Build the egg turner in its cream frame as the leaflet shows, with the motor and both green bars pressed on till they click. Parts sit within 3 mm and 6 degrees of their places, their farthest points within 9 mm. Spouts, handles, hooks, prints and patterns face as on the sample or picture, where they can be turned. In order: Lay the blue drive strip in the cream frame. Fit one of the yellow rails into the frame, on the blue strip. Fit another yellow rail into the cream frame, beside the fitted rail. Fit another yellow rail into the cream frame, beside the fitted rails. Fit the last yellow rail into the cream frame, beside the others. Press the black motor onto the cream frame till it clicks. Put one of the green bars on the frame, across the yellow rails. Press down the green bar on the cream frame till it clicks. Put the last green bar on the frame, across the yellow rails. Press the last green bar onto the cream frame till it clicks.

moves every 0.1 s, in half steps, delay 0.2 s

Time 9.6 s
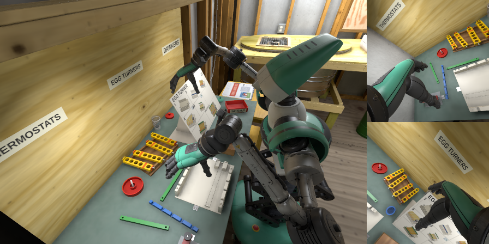C537 R491597443500600500402500522096t515488623i521606624m504606625r487607622l472604602e560583502 L491616341500600499598500479096t515512623i521394624m504394625r487393622l472396602e564623298

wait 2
R500502500e501496503 L500502500e513486495
Re503490504 Le528470491
Re505484504 Le538454489
R502502501e506482507 Le543446489
Re507478508 L500500500e545440490
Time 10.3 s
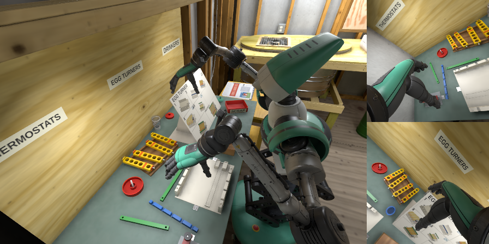C537 R490597443500600500402500522096t515488623i521606624m504606625r487607622l472604602e560582502 L491616341500600499598500479096t515512623i521394624m504394625r487393622l472396602e567621297

Re507474508 Le544438492
Re507474508 Le539438492
Re508470506 Le536440495
Re508472506 Le529444494
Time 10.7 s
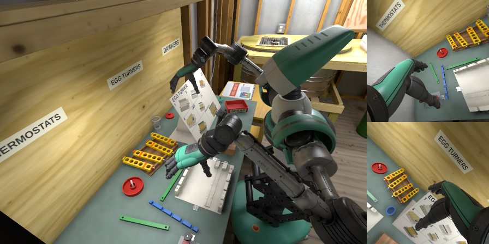C537 R491597443500600500402500522096t515488623i521606624m504606625r487607622l472604602e562578504 L491616341500600499598499478096t515512623i521394624m504394625r487393622l472396602e575609295

Re508470506 Le527448495
Re508468506 Le524448496
R502500501e508470506 L501500498e520450496
Re507472503 Le517456497
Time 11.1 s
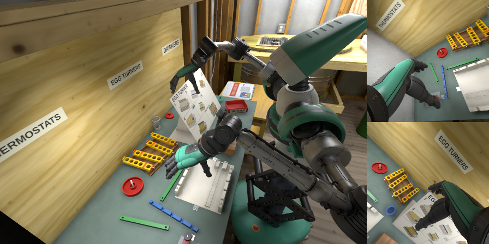C537 R491597443500600500402500521096t515488623i521606624m504606625r487607622l472604602e564572505 L491616341500600499598500478096t515512623i521394624m504394625r487393622l472396602e582598294

Re505476503 Le512462497
R500500500e504480502 Le510470498
Re504482502 L500496500e507474499
Re502488501 Le505482498
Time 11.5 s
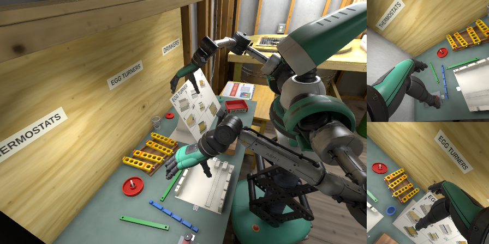C537 R491598443500600500402500522096t515488623i521606624m504606625r487607622l472604602e565566506 L491616341501600499598499478096t515512623i521394624m504394625r487393622l472396602e585589293

hold
hold
hold
hold
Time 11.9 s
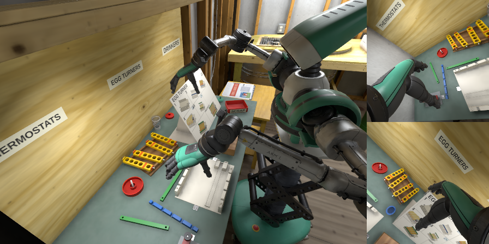C537 R491597443500600500402500521096t515488623i521606624m504606625r487607622l472604602e566563506 L491615341500600499598500478096t515512623i521394624m504394625r487393622l472396602e586584293

hold
hold
B500500499
B499496491
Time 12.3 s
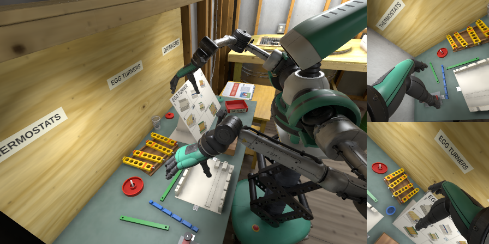C537 R491597443500600500402500522096t515488623i521606624m504606625r487607622l472604602e566563506 L491616341500600499598500478096t515512623i521394624m504394625r487393622l472396602e586585293

B496490474
B493482456
B491478444
B491477443
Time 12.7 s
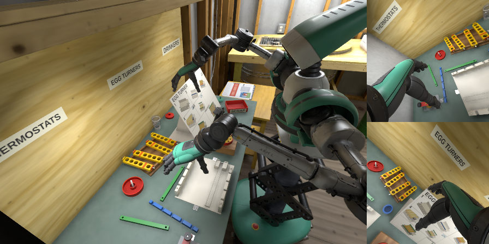C537 R493598450500600500403500526096t515488623i521606624m504606625r487607622l472604602e569563509 L489616349501600500596500474096t515512623i521394624m504394625r487393622l472396602e583585296

B492480450
B495487466
B498495485
hold
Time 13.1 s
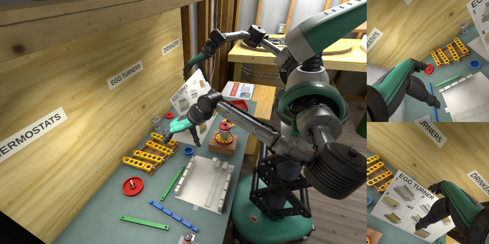C537 R507597479499600499409500541096t515488623i521606624m504606625r487607622l472604602e590563524 L487615379500600499591500459096t515512623i521394624m504394625r487393622l472396602e570585311

hold
hold
hold
hold
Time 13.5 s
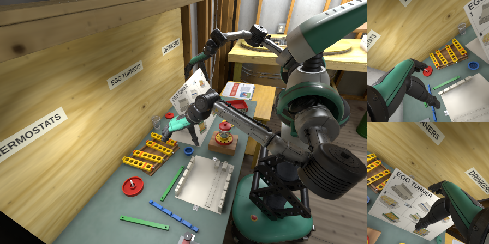C537 R506597479500600500409500542096t515488623i521606624m504606625r487607622l472604602e594563526 L486616380500600500591499458096t515512623i521394624m504394625r487393622l472396602e568585313

hold
hold
Lm500501500r500501500
L498504495500496500500t500494501i500506501m500506500r500506500l500504502
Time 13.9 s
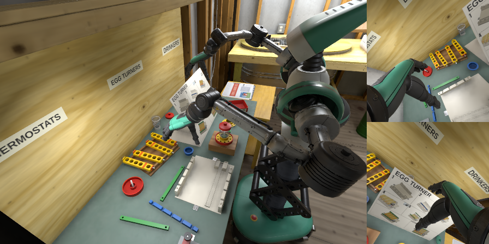C537 R507597480499600500409500542096t515488623i521606624m504606625r487607622l472604602e594563526 L486615381500600499591500458096t515512623i521394624m504394625r487393622l472396602e568585313

L498510490500490500500t500489501i500511501m500512500r500512500l500509504
L496520480503482499500t500488501i500512501m500512500r500512500
L494530471503476499500t500487500i500512500m500512500r500512500l500504502
L489540462503468499500t500488500i500511500m500512500r500512500l501506503
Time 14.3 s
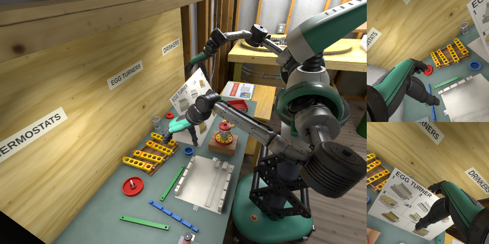C537 R507597480500600500409500542096t515488623i521606624m504606625r487607622l472604602e594563526 L486617379500600500593500462086t515504624i521403626m504403625r488402622l472402605e569584313

L487546456503464499500t500488500i500511500m500512500r500512500l501510503
L488548455503462499500t500487500i500511500m500512500r500512500l500515502
L488548455502460501500t500489500i500511500m500512500r500512500l500514501
L488548455504460502500t500490500i500512500m500512500r500512500l500511500
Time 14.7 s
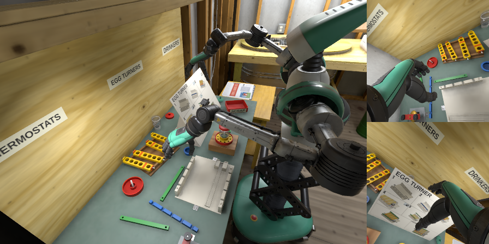C537 R507597480499600500409500542096t515488623i521606624m504606625r487607622l472604602e594563526 L483626371501600502599499485057t515489624i521417626m504417625r488417622l473412609e573581312

L488548455504460502500t500491500i500506500m500505500r500505500l500511500
L487548452503460499500t500498500i500506500m500505500r500505500l500504500
L488548455503460499500t500497500m500503500l500504500
L488548455504460502500m500501500
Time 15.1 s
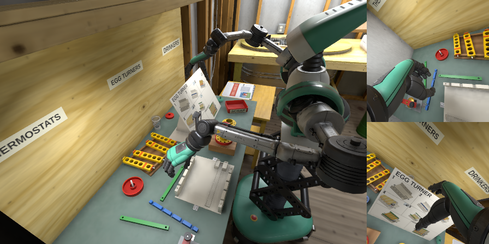C537 R507597480499600500409500542096t515488623i521606624m504606625r487607622l472604602e594563526 L481636361499600505599500514033t515477625i521429626m504429625r488429622l472428609e574579312

L488550455501460503500t500490498i500505499m500502499
L488548455502460501500t500499500i500501500m500501500
L488548455504460502500t499500500
L490548455503462504500t500503500i500498500
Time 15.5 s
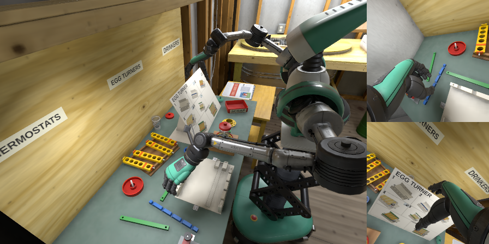C537 R507597480499600500409500542096t515488623i521606624m504606625r487607622l472604602e594563526 L478646352497600506591500542023t515472624i521434625m504432625r488432622l472430609e572580312

L490550460501462503500t500501500
L491550467502464501500
L493550477500468500500
L498550486499472502500
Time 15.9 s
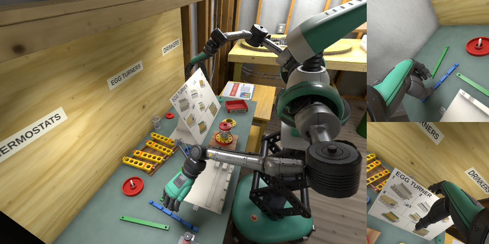C537 R507597480499600500409500542096t515488623i521606624m504606625r487607622l472604602e594563526 L475657343493599508576500565026t515474624i521433625m504433625r488432622l472430609e569584313

L501548494499476502500
L501542498500480500500
L500536500500482500500
L499526502500488500500
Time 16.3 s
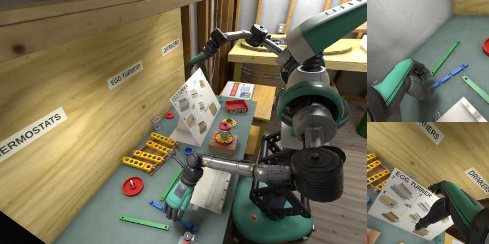C537 R507597480499600500409500542096t515488623i521606624m504606625r487607622l472604602e594563526 L475667340491599506562500579026t515474624i521433625m504433625r488432622l472430609e564590314

L500516500498492499500
L502508501
hold
hold
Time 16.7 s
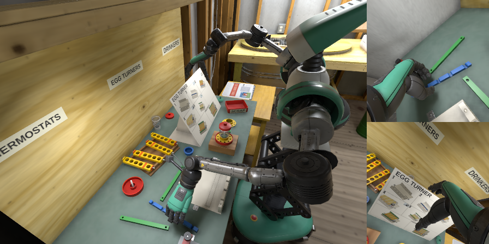C537 R507597480499600500409500542096t515488623i521606624m504606625r487607622l472604602e594563526 L475672340491599505555500584026t515474624i521433625m504433625r488432622l472430609e561594316

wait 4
L500500500
L498504499
L497508501502500501500
L497510501
L498510499
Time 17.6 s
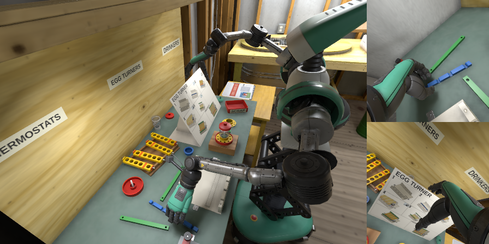C537 R507597480499600500409500542096t515488623i521606624m504606625r487607622l472604602e594563526 L474673340491599505555500584026t515474624i521433625m504433625r488432622l472430609e561595316

L496510498
L496510498
L497512501
L497512501
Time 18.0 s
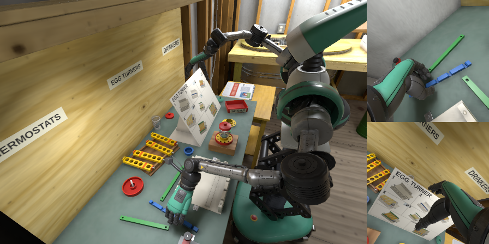C537 R507597480499600500409500542096t515488623i521606624m504606625r487607622l472604602e594563526 L474675340491599506555500584026t515474624i521433625m504433625r488432622l472430609e560596316

L499512502502500501500
L500510500
L501510498
L500510500
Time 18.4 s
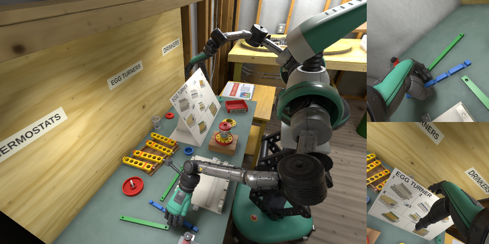C537 R507597480499600500409500542096t515488623i521606624m504606625r487607622l472604602e594563526 L473677341491599507555500584026t515474624i521433625m504433625r488432622l472430609e559598317

L500512500
L500512500
L500510500
L502510501
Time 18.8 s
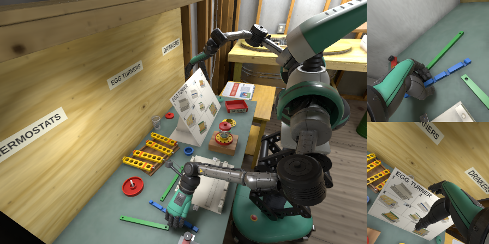C537 R507597480499600500409500542096t515488623i521606624m504606625r487607622l472604602e594563526 L473680340491599507555499584026t515474624i521433625m504433625r488432622l472430609e559599317

L500500500
L502498501
hold
hold
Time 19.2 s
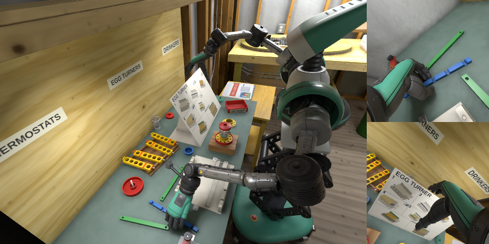C537 R507597480499600500409500542096t515488623i521606624m504606625r487607622l472604602e594563526 L473681340490599507555500584026t515474624i521433625m504433625r488432622l472430609e559599317

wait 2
Lm500501500r500501500l500501500
L499498502t500496500i500504500m500505500r500505500l500505500
Lr500505500
Lt500496500i500504500m500505500r500505500l500505500
Lt500497500i500504500m500505500r500505500l500505500
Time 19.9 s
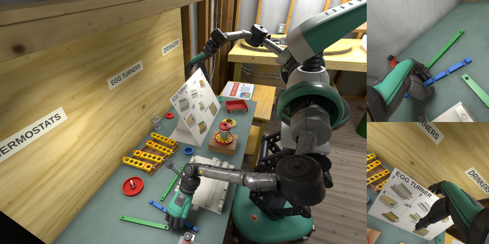C537 R507597480499600500409500542096t515488623i521606624m504606625r487607622l472604602e594563526 L473681340491599507555500584025t515473624i521433625m504434625r488433622l472431609e559599317

Lt500497500i500504500m500505500r500505500l500506500
Lt500497500i500505500m500505500r500505500l500506500
Lt500496500i500505500m500505500r500505500l500506500
Lt500501500i500505500m500501500r500505500l500506500
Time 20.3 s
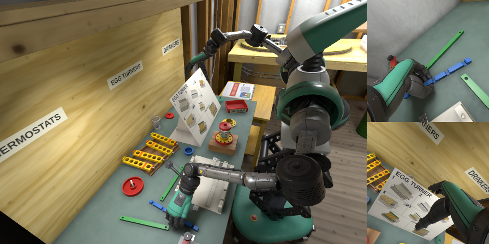C537 R507597480499600500409500542096t515488623i521606624m504606625r487607622l472604602e594563526 L473680341491599507555499584014t515469624i521439625m504441625r488440622l472438609e559599317

Li500505500r500506500l500505500
Lt500495499i500501499m500502499r500501499
Lt500492498r500501499
Li500500499r500501499
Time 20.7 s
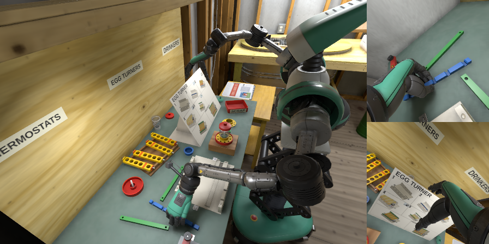C537 R507597480499600500409500542096t515488623i521606624m504606625r487607622l472604602e594563526 L473680341491599507555499584012t515470625i521444626m504443626r487445622l472446610e559599317

Lm500502499r501500500
Lt500495499i500503499
hold
L500498500r499500500
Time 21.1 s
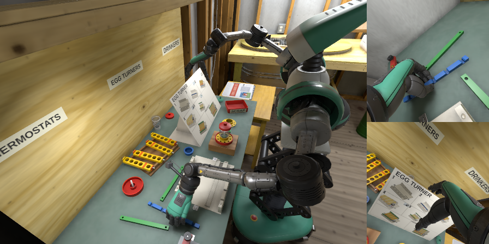C537 R507597480500600500409500542096t515488623i521606624m504606625r487607622l472604602e594563526 L473680341491599507555499584010t515467624i521442625m504444626r487445622l472447609e559599317

L500494500
L500486500
L500470500r500501499
L502452501
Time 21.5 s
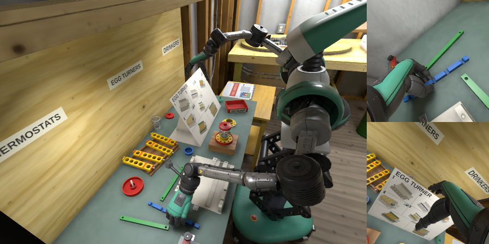C537 R507597480500600500409500542096t515488623i521606624m504606625r487607622l472604602e594563526 L473680341491599507555499584010t516468624i521442625m504444625r487445622l472447609e559599317

L504434502500502500500
L508424506500508500500
L521430517500520500500
L532444526500532500500
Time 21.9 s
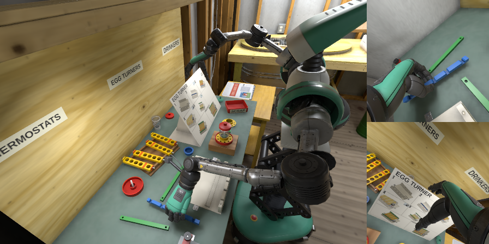C537 R507597480500600500409500542096t515488623i521606624m504606625r487607622l472604602e594563526 L473671341490599507555500583010t516468624i521442625m504444625r487445621l472447609e561595316

L547466536500546500500
L558484545500558500500
L566494551500566500500
L568498552500568500500
